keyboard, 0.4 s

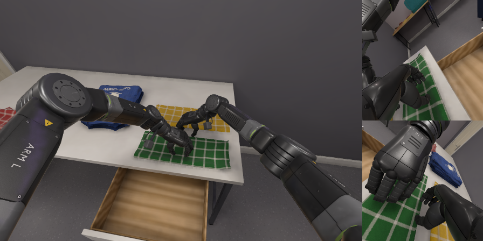R 29 606 520, -4 100 1, -96 -4 26, 38, tips 15 20 124, 21 74 125, 4 73 125, -13 74 122, -27 76 110. L -6 606 408, 4 100 0, -99 4 10, 37, tips 14 -21 124, 21 -73 125, 4 -73 125, -12 -74 122, -28 -75 109. Base. Head -3 45. Camera 1483, 0 71 71, 100 0 0

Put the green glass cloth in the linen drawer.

R> a8 f17 q2 L> d7 f16 w3 e1 j1
